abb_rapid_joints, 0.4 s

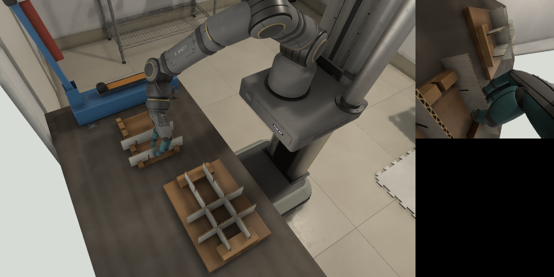R joints -17 47 -41 104 -90 -68 7, 526 -10 843, 47 0 -88, 1 100 0, 17, tips 12 25 104, 18 54 105, 4 54 105. Torso joints 533. Base. Camera 649 436 1503, -33 -49 -80, -86 51 5
MoveAbsJ [-17.1,46.9,-40.9,103.8,-90.1,-68.1,7.3], vmax, fine, tool0;
g_MoveTo 16.6;
Set_thumb [12.4,24.5,104.1];
Set_index [18.1,53.7,105.4];
Set_middle [3.7,53.7,105.1];
Set_torso [532.6];
Set_base [0.0,0.0,0.0];

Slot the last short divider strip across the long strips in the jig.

MoveAbsJ [-17.0,47.0,-40.7,103.8,-89.9,-68.0,7.1], vmax, fine, tool0;
g_MoveTo 7.7;
Set_thumb [12.4,28.5,104.1];
Set_index [18.1,47.9,105.5];
Set_middle [3.7,48.7,105.1];
Set_base [0.1,0.0,0.0];
